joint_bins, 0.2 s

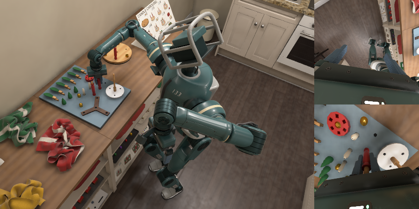R joints 74 85 -84 111 -94 83 127, 367 -421 84, -1 0 -100, -98 18 1, 19. L joints -6 133 38 99 -41 105 -147, 333 303 448, 0 0 -100, 0 -100 0, 110. Torso joints 430. Base. Camera 581 668 1232, -32 -54 -78, -90 43 8

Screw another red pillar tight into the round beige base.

133 132 134 129 133 138 124 0 128 128 128 128 128 128 128 255 128 128 128 128
